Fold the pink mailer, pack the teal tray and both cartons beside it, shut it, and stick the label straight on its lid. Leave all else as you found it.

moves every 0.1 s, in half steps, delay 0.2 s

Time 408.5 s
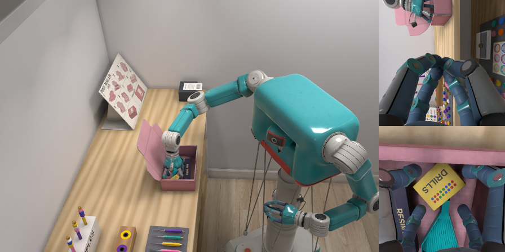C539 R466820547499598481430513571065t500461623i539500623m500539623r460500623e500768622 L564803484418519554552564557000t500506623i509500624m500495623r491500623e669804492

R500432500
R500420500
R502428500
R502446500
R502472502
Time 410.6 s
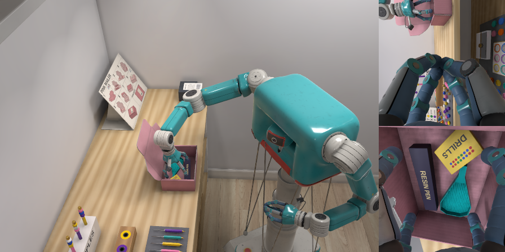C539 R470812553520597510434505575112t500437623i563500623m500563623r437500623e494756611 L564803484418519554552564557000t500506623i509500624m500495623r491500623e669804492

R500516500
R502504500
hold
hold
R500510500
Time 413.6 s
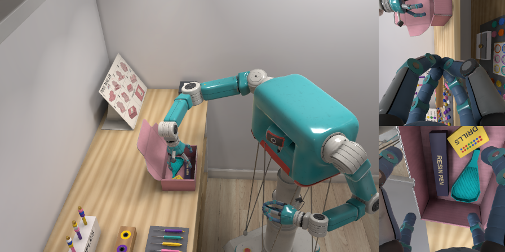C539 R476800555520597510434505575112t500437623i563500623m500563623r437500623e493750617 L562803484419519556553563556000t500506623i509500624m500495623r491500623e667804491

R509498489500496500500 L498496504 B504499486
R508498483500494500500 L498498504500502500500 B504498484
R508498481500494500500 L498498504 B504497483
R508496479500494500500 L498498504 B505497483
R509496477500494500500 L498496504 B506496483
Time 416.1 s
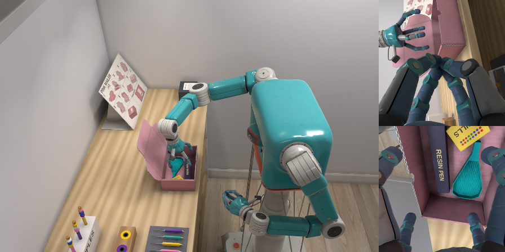C539 R476800558520597510437505577112t500437623i563500623m500563623r437500623e502750616 L523803503449519584572563530000t500506623i509500624m500495623r491500623e621805465

R509496475500492500500 L504498500500498502500 B501480490
R510496479500494500500 L506498501 B501480489
R508498483500496500500 L504496504500500500500 B501479488
R505498487500496500500 B501479490
R505496487 L502498500 B501478491
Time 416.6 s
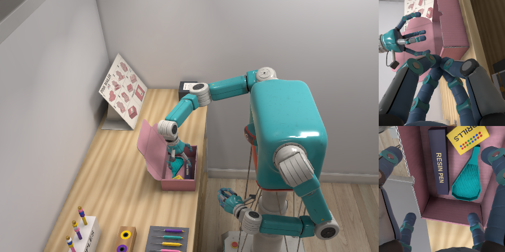C539 R476800556520597510435506576112t500437623i563500623m500563623r437500623e503749613 L519803506452518586572564527000t500506623i509500624m500495623r491500623e616805464

R507496489500496502500 B501478492
R505496489 L506498499 B500477495
R503498492500498500500 L504498500500498500500 B499477497
R503498494500498500500 L504498498
hold
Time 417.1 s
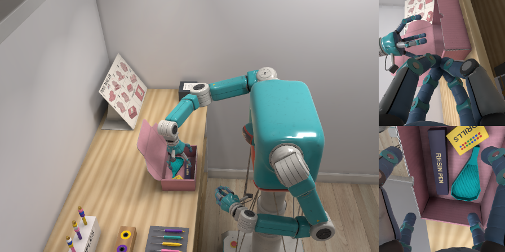C539 R475800556520597510435505575112t500437623i563500623m500563623r437500623e503749612 L516803508454518587573563525000t500506623i509500624m500495623r491500623e612805463

R500498498
hold
Lm500505497
hold
hold
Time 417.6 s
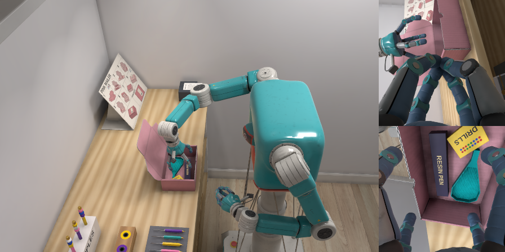C539 R476800555520597511434505575112t500437623i563500623m500563623r437500623e503749611 L517803508453518587573563526000t500506623i509500624m500495623r491500623e613804463

R502496500 Lr505500497
L504496500500498500500
R502496498
R502498500500498500500t500505500i497500500m500497500r503500500 L498498500500500500500 B500500500
R507500505496488504500t500513500i489500500m500489500r511500500 L484496500496502500500t500499498i498500497m500502498r503500498
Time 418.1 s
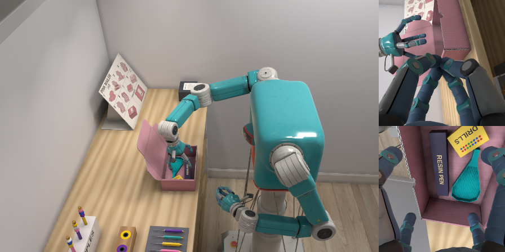C539 R476800555520597511434505575112t500437623i563500623m500563623r437500623e503749612 L517803508453518586573563526000t500506623i509500624m500495623r491500623e613804463

R510502513491476507500i488500500m500489500r511500500 L468494502492504499500t500506499i505500499m500495499r497500499
R514500514487470510500t500508500i488500500m500489500r511500500 L460494501490504497500t500511500i510500500m500490500r494500500
R516500512487470510500t500504500i488500500m500489500r511500500 L458492501489504495500r494500501
R516502512489470509500t500503500i488500500m500488500r511500500 L454492501487504495500
R514502512489470509500t500504500i488500500m500488500r511500500 L448492502488504497500i502500500
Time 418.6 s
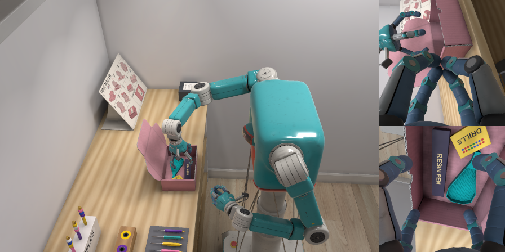C539 R477800557513599507423506564089t500449623i551500623m500552623r448500623e504750618 L511802508456523587574564521006t500511622i513500623m500491622r489500622e604807460

R514502512489470509500t500507500i488500500m500488500r512500500 L446492502488504497500t500499500i499500499r499500500e422514489
R514500512487470510500t500508500i488500500m500488500r512500500 L446492502485504496500t500499500
R514502514487470510500t500511500i488500500m500488500r512500500 L446492502485504496500i498500500
R514502512489470509500t500512500i489500500m500488500r513500500 L448490502486504498500
R516502512489470509500t500512500i494500500m500494500r506500500 L446490500486504498500m500501500r501500500
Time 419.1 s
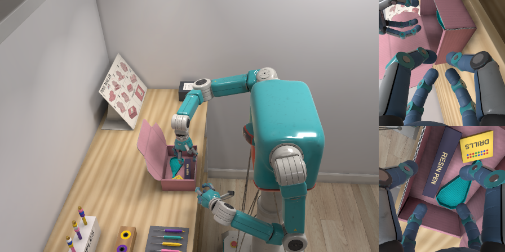C539 R481801560503600498408504538065t500457623i534500623m500535623r464500624e506752629 L497801509460535585577563510018t500516623i517500623m500485623r485500623e583812455

R514500512489470509500t500513500i495500500m500494500r506500500 L446490500485504496500
R514502514489470509500t500507498i489500496m500489496r511500496 L448490502487504495500
R514502514489470509500t500502500i498500500m500498500r503500500 L448492502488504497500i499500499
R514502512487470510500t500505498i493500497m500493497r507500497 L448492502486504498500t500499500e430484500
R514500512487470510500t500514495i484500492m500484492r516500492 L446490502486504498500
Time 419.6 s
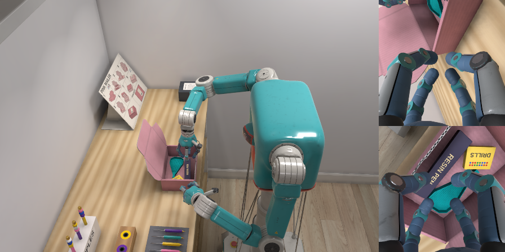C539 R484803564496599487401497510034t500475623i522500623m500522623r477500623e510755639 L482799509466547581580560499017t500515623i516500624m500485623r485500623e561810451

R514502514489470509500t500501500i501500500m500501500r499500500 L446490502487504495500
R514502512489470509500t500497502i508500503m500508503r492500503 L448490500487504495500
R516502512489470507500r489500505 L448490500486504498500
R516502512489470507500 L446492502486504498500
R514502514489470509500 L446492502487504495500
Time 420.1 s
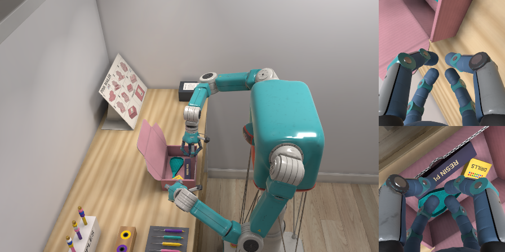C539 R488804567493596474402487482024t500480622i516500621m500516621r483500621e516757649 L466798510471558576582556488016t500515623i515500623m500485623r485500623e541803451

R512502515489470509500 L448490502487504495500
R514502512487468510500 L456490501488504497500
R516502512487468510500 L462492500490502499500
R514500512489470509500e521496528 L466494500492502499500
R513500511489472509500 L470494502492502499500
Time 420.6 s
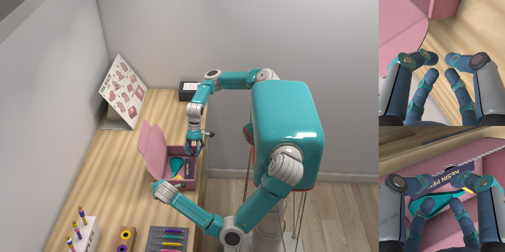C539 R491805570494592461413476456032t500477623i522500623m500523623r478500623e522759658 L452796510477568569583551477016t500515623i515500623m500485623r485500623e524793452

R509500507493482507500 L482494500494502499500
hold
hold
hold
R497516494t500503500i498500500m500497500r503500500 L495502507
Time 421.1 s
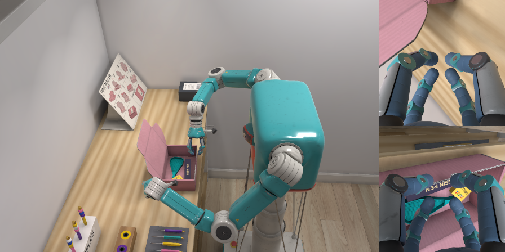C539 R494805573496588453425466443032t500477623i522500623m500523623r478500623e527758663 L445796511479573566583549472016t500515623i515500623m500485623r485500623e518788453

R497534488t500505500i496500500m500496500r505500500 L486508514
R499542490m500496500r505500500 L484510516
R500538498t500505500i496500500m500495500r505500500 L486510516
R502526500t500505500i496500500m500495500r505500500 L486508516
R502512500t500505500i496500500m500495500r505500500 L486508516
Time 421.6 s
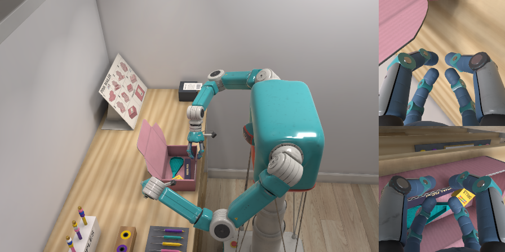C539 R493812571496588453425467443025t500482623i520500623m500520623r482500623e527762661 L443798513479573566583549473016t500515623i515500623m500485623r485500623e517787455

Rt500505500i496500500m500495500r506500500 L490506519
Rt500505500i495500500m500495500r506500500 L495502523
R502498500t500499500i495500500m500495500r506500500 L497500525
Rt500499500i495500500m500495500r506500500 L497500525
Ri495500500m500495500r503500499 L497500525
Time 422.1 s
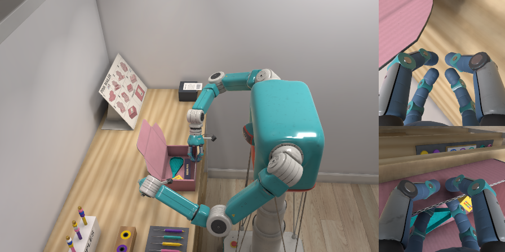C539 R493816571496588453425467443012t500488623i514500623m500513623r489500624e527764661 L439800518479573566583549473016t500515623i515500623m500485623r485500623e514786460

R502498500i499500500m500495500r501500499 L499500524i500500501
Rt500501499i498500499m500498499r504500498 L500498516
Rt500513493i482500489m500482488r520500488 L501498506
R502500500t500523484i468500474m500469473r534500472
Rt500528478i462500462m500462461r539500460
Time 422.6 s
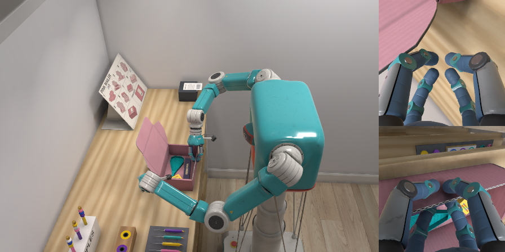C539 R493816571496588453425467443008t500487623i511500624m500509624r491500624e527764661 L438801524479572566583549473016t500515623i515500623m500485623r485500623e513785463

Ri464500464m500463462
Rt500525480
R502502500m500464463 Li500500499
R502508500500498498500
R502514500
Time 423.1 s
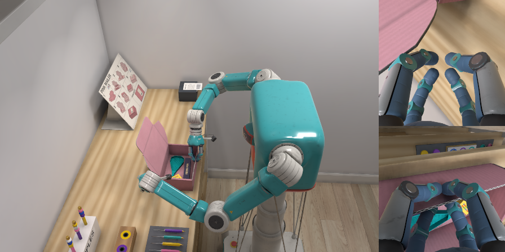C539 R493816571496588453425466443002t500491621i508500622m500507622r494500623e528765661 L438801524479572566583549473016t500515623i515500624m500485623r485500623e513785463

R502520500
R502524500 Li501500501
R504528500
hold
hold
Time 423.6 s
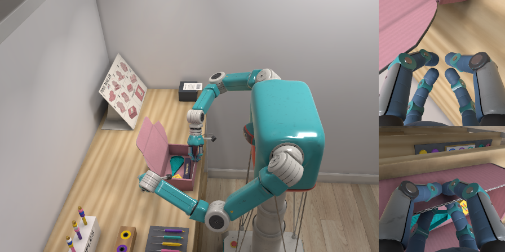C539 R492816571496588452426465443002t500492621i508500622m500507622r494500622e528765661 L439801524479572566583549473016t500515623i514500623m500485623r485500623e513785463

R504530500
R504532500 Le496492480
Le492482463
Le491478461
L502498500502498500500e496482464
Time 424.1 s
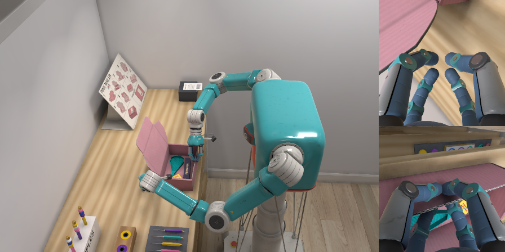C539 R492817571495587452426465443002t500492621i508500622m500507622r495500622e528765661 L439801524479572566583549473016t500515623i515500623m500485623r485500623e513784462

L525488505504494502500e512504468
L550478512504490502500
L562476515508482503500
L560478517513474507500
L549484524513470507500i501500500
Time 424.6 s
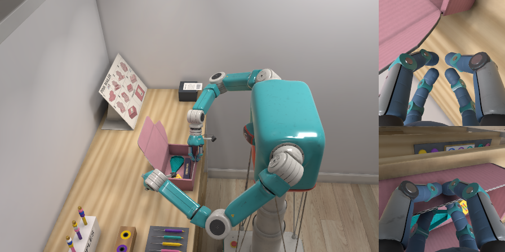C539 R492817571495587452426465443002t500492621i508500622m500507622r495500622e528765661 L444798526475571566584550477016t500515623i514500623m500485623r485500623e514783452

L536488534515470506500
L521490540515468506500
L509492539512468503500i503500501
L498492534512468497500i504500501
L491494529513468492500
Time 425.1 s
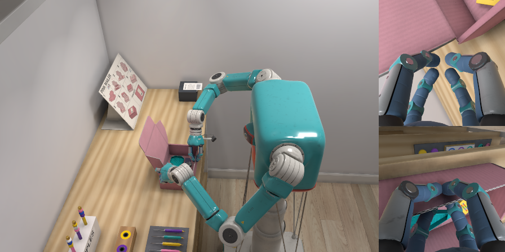C539 R492817571495587452426465443002t500492621i508500622m500507622r495500622e528765661 L456794533453560564582556508016t500515623i512500622m500485623r485500623e527796454

L487498528513468492500i505500502
L485502528513468492500
L483502528513468492500i505500502
L481504526513470494500i505500502
L479508527515468494500
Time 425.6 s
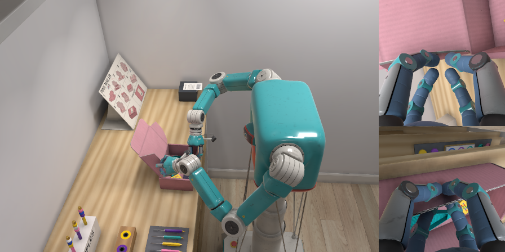C539 R492817571495587452426465443002t500492621i508500622m500507622r495500622e528765661 L454793541438556554578548540016t500515623i513500622m500485623r485500623e531801468

L479512527515468494500i505500502
L477514523515468494500
L474518521514472496500i504500502
L472524517508482497500
L471526513504490498500i499500500
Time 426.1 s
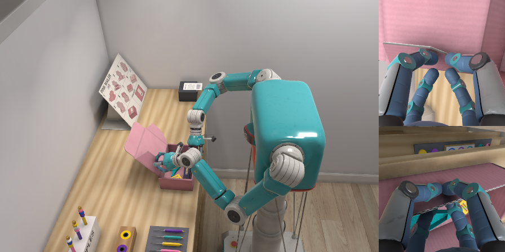C539 R492817571495587452426465443002t500492621i508500622m500507622r495500622e528765661 L449795547426554541564536568016t500514623i516500623m500485623r485500623e536803484

L481516506i497500499
L490506501t500499500i496500499
Li497500499
L500496498500502500500t500498500r498500501
L521482491498506502500
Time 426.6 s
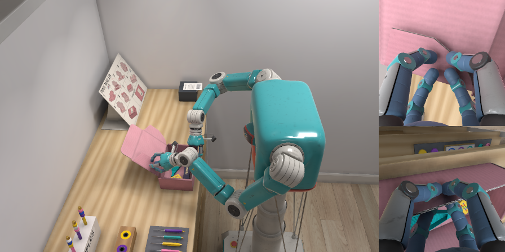C539 R492817571495587452426465443002t500492621i508500622m500507622r495500622e528765661 L444800550424553537558532575017t500516624i516500624m500485623r487500623e536802490

L541472485494510503500t500497499
L542476481490518503500
L538484479488526503500
L533490476486530504500t500501500
L533492474484532504500e489502437
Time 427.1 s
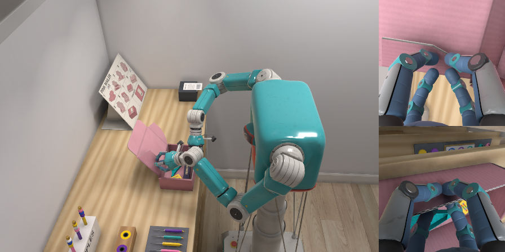C539 R492817571495587452426465443002t500492621i508500622m500507622r495500622e528765661 L452795548425553540563536569015t500514623i514500623m500485623r485500623e538804486

L531496474485532506500i501500500r501500500e488498435
L527496475485532506500
L523496475485534506500
L521496473487532508500
L523496469489530507500
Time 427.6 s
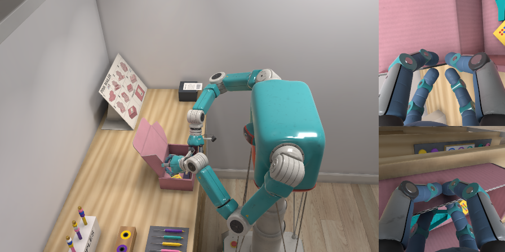C539 R492817571495587452426465443002t500492621i508500622m500507622r495500622e528765661 L461794541436556553577547542016t500515623i515500623m500485623r485500623e536804469

L524496465489528505500
L525494459490524503500
L525492459492520503500
L513496476496512500500
L501498492
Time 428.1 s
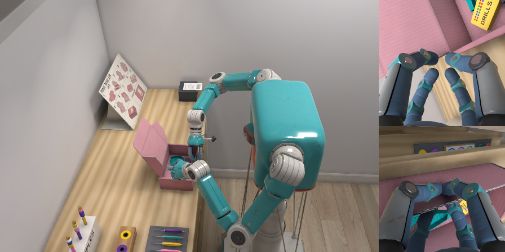C539 R492817571495587452426465443002t500492621i508500622m500507622r495500622e528765661 L469792532449559563582556514016t500515623i515500623m500485623r486500623e535801453

hold
hold
hold
L498500500
L496500500
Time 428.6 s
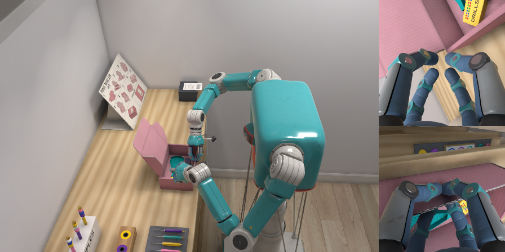C539 R492817571495587452426465443002t500492621i508500622m500507622r495500622e528765661 L471792529452560564582557509016t500515623i515500623m500485623r486500623e536800449

L494500499
L494500499
hold
hold
R504522504t500523482i466500469m500466468r535500466 L503500510496508498500t500502500i501500500m500498500r498500500
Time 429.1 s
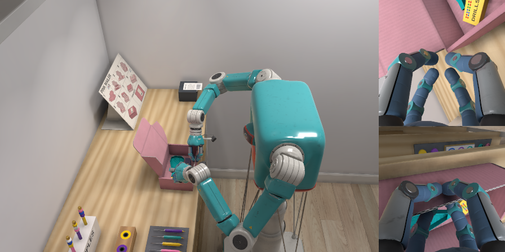C539 R492817571495587452426465443002t500492621i508500622m500507622r495500622e528765661 L470792529452560564582557509016t500515623i515500623m500485623r486500623e535800449

R505516505t500511493i482500488m500482488r519500487 L510502519490516497500t500508500i508500500m500492500r492500500
R505514505t500499500i500500501m500501500r500500501 L513502521490518497500r492500500
Rt500498500i502500500m500502500r498500500 L514500520490518497500i506500500
Rt500497500i503500500m500502500r497500500 L516500520490518497500
R504508504t500496500i504500499m500502499r497500499 L517500522490518497500
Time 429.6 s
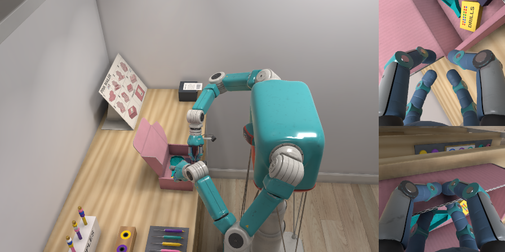C539 R492817571496588452426465443004t500491621i508500622m500508623r494500623e528765661 L472793532459564565583556498027t500521623i520500623m500480623r481500623e532798450

R502490500t500489501i511500500m500511499r487500499 L517500522490518497500
R502474498t500486501i511500500m500515499r483500499 L516500520490518497500
R500460498t500491501i509500501m500511500r487500500 L516500520490518497500
R502454502t500498501m500505501r494500501 L516502520490518497500
R505450509r499500501 L517502522490518497500
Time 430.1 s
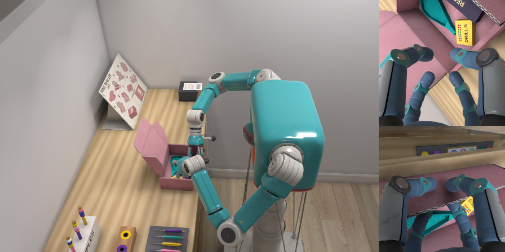C539 R493816571497588453425467442025t500480622i518500622m500518622r483500622e528764661 L477793538472571564582552478032t500523623i522500623m500478623r478500623e525794452

R508452519 L517500522490518497500
R518454546 L516500520490518497500
R523456572 L516500520490518497500
R510464585498504500500 L517498522490518497500
R488472588494510501500 L519500522490518497500
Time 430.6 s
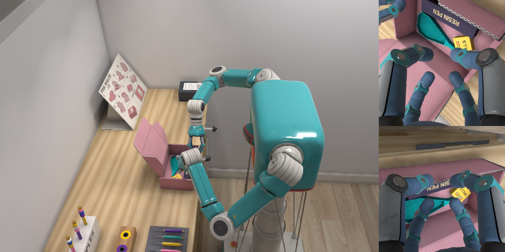C539 R495803577497588453425467442032t500478623i522500623m500523623r477500623e529757667 L481794544485578561578547459032t500523623i522500623m500478623r478500623e519789457

R457488576492514503500 L516502520490518497500
R429500567490518503500 L516500520490518497500
R419506562488520503500 L514502520490518497500
R420506560488520503500 L514504520490516497500
R420508560488520503500 L514504518492516497500
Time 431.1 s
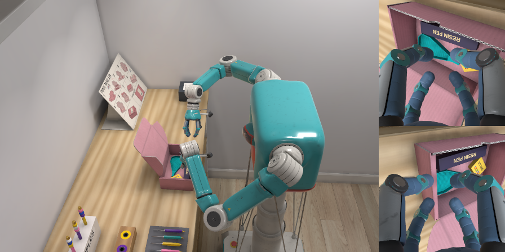C539 R487798599491585449420463453032t500478623i522500623m500523623r477500623e542750678 L486795550497584554570540441032t500523623i522500623m500478623r478500623e513785463

R420506560488520503500 L512508515492514499500
R420506560488520503500 L509516509494510499500
R422506560490520503500e482510486 L507522507496506498500
R433504550492518503500e484508486 L505526505
R450500536492514503500e484508486 L502526502
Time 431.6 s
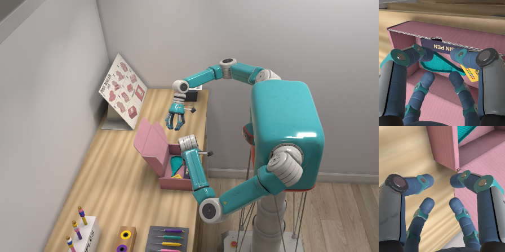C539 R464800615478579442414456473032t500478623i522500623m500523623r477500623e541754677 L489798554506588547562534429032t500523623i522500623m500478623r478500623e510782468

R474500521496508502500 L502516500
hold
hold
R502498500
hold
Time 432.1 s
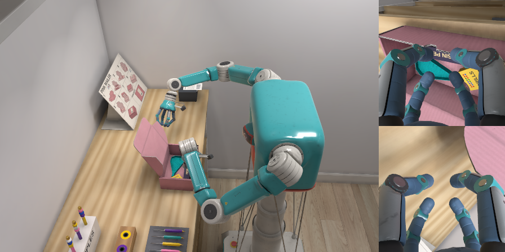C539 R452801624471575441413454484032t500478623i522500623m500523623r477500623e538755674 L490804555507588546561533428032t500523623i522500623m500478623r478500623e512784468

hold
L504496500
L506496499
hold
hold
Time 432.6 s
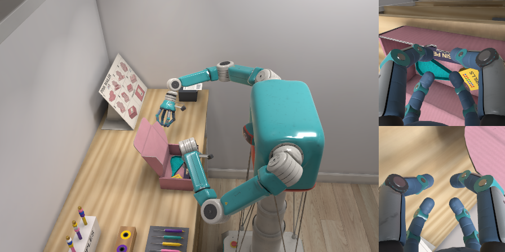C539 R452801624471575441413454484032t500478623i522500623m500523623r477500623e538755674 L490803555507588546561533428032t500523623i522500623m500478623r478500623e512784468

R491500495t500502500i499500500m500499500r501500500 L506518501t500498500i498500500m500501500r502500500
R482502488t500505500i496500500m500496500r505500500 L509538505t500495500i495500500m500505500r506500500
R478504484498498500500 L504546504t500495500
R476502485t500505500i496500500m500496500r505500500 L502542500t500495500i495500500m500505500r506500500
R478502486498500502500t500504500i496500500m500496500r505500500 L502526500t500495500i495500500m500505500r506500500
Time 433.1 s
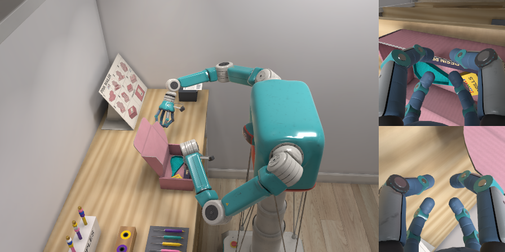C539 R450802623471575441413454484029t500480623i521500623m500522623r478500623e536756672 L491808556507588546561533428029t500521623i521500623m500479623r479500624e513786468

R480504486i496500500m500496500 L502512500t500495500i495500500m500505500r506500500
R486502480t500505498i493500497m500493497r508500497 L502502500t500495500i494500500m500505500r506500500
R491498475t500501500i498500500m500498500r501500500 Lt500495500i494500500m500505500r507500499
R495498474t500499501 Lt500495500i494500500m500505500r507500499
R497498474t500498501i502500502r498500501 L502498500t500495500i494500500m500505500r501500499
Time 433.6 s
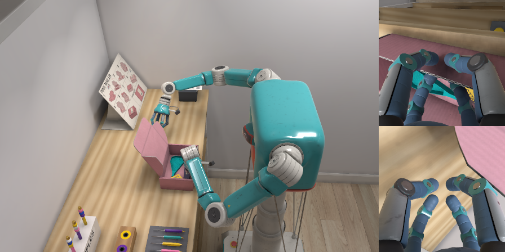C539 R444803618470574440413453484016t500486623i515500622m500515622r485500623e530758667 L491815556507588546562533428013t500513623i514500624m500486623r488500624e516788467

R497498472 Lt500500499i494500499m500506499
R495496472500498500500 L502500500t500493496i490500494m500509495r511500494
R498496482i502500501 Lt500481488i476500482m500525482r528500482
Lt500472478i465500466m500536466r537500467
Lt500470475i463500462m500538462r537500463
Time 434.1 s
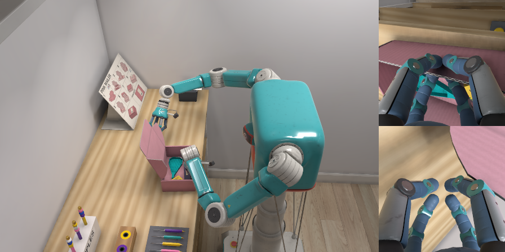C539 R442803611471574439413453484017t500485623i514500623m500515623r485500623e527758664 L491815556507588546562533428007t500510623i508500624m500490624r491500623e516788467

Lt500471476i464500463
hold
L502502502t500472477
Ri502500500 L502508502
L502514502
L502520502
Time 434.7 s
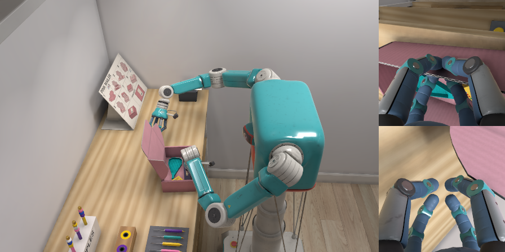C539 R442803610471574439413453484017t500485623i514500623m500515623r485500623e527759664 L491815556506588546562533429003t500508623i506500622m500491623r494500622e516789467

Ri503500501 L502526502t500472476i464500462r537500462
L502528502
hold
Ri504500501
hold
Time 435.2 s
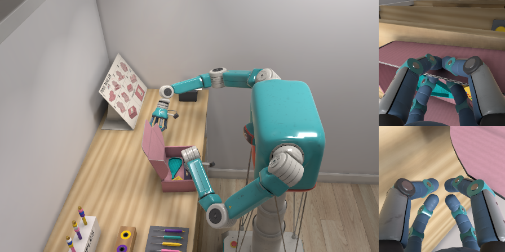C539 R442803610471574439413453484017t500485623i514500623m500515623r485500623e527759664 L491815556505588548562535429003t500508622i507500622m500491623r494500622e516789467

hold
R521488493498506502500 L502530502
R545474489496512502500 L502532502
R557468487493520505500
R555470485489526507500e559480553
R552476480489528509500e554480544 L502532500
R545480473489528509500i504500501
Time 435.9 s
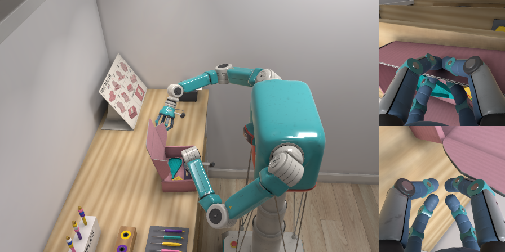C539 R452798608462570440414450496017t500485623i514500623m500515623r485500623e535757671 L491815556505588548562535430003t500508622i507500622m500491623r494500622e517789467

R528484464489530509500
R513488460487530508500
R502490462486530504500i504500502
R494494468488530499500
R489496475488532497500
